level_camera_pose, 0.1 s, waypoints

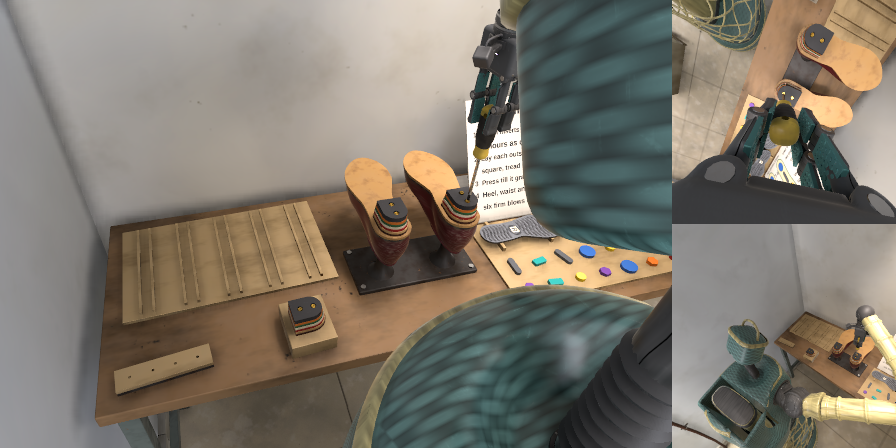R 281 424 750, 0 100 0, -42 0 91, 30. Base. Camera 822, 2 67 74, 100 -3 0
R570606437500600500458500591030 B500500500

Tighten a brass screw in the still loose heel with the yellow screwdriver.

R570605437500600500431501573000
